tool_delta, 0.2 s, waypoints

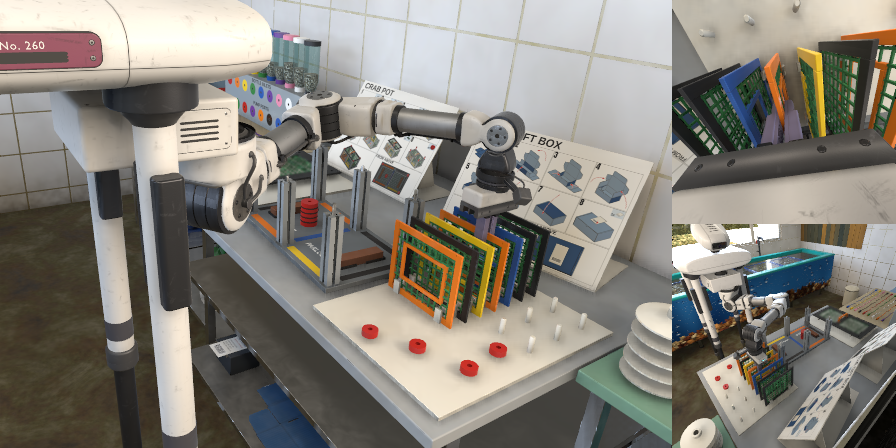R 315 476 1013, 0 100 0, -83 0 -56, 4. Base. Camera 1405, 3 41 91, 100 -6 0

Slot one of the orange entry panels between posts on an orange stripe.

R500500458500500500496 B500500500
